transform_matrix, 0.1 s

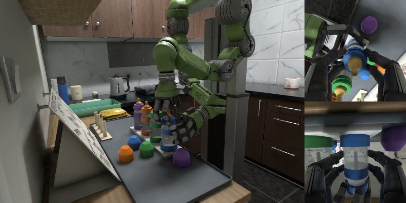R 445 222 77, 96 -3 -28, 3 100 0, 49, tips 18 -31 146, 18 34 147, -18 34 147, -18 -30 146. L 450 223 134, 0 0 -100, 92 40 0, 36, tips 20 25 145, 18 -27 146, -18 -25 146, -18 26 146. Base. Camera 804 759 354, -46 -86 -22, -87 48 -5
right matrix: -0.283 0.026 0.959 0.445 0.006 1.000 -0.026 0.222 -0.959 -0.002 -0.283 0.077; gripper: 0.049; thumb: 0.018 -0.031 0.146; index: 0.018 0.034 0.147; middle: -0.018 0.034 0.147; ring: -0.018 -0.030 0.146
left matrix: -0.402 0.916 -0.002 0.450 0.916 0.402 0.002 0.223 0.003 -0.001 -1.000 0.134; gripper: 0.036; thumb: 0.020 0.025 0.145; index: 0.018 -0.027 0.146; middle: -0.018 -0.025 0.146; ring: -0.018 0.026 0.146
base: 0.000 0.000 0.000

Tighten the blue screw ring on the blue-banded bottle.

right matrix: -0.276 0.009 0.961 0.444 0.001 1.000 -0.009 0.223 -0.961 -0.002 -0.276 0.077; gripper: 0.034; thumb: 0.018 -0.009 0.139; index: 0.018 -0.002 0.134; middle: -0.018 0.000 0.134; ring: -0.018 0.000 0.136
left matrix: -0.282 0.959 -0.002 0.450 0.959 0.282 0.001 0.223 0.001 -0.001 -1.000 0.134; gripper: 0.021; thumb: 0.018 0.005 0.138; index: 0.019 0.005 0.133; middle: -0.017 0.004 0.134; ring: -0.017 -0.004 0.134
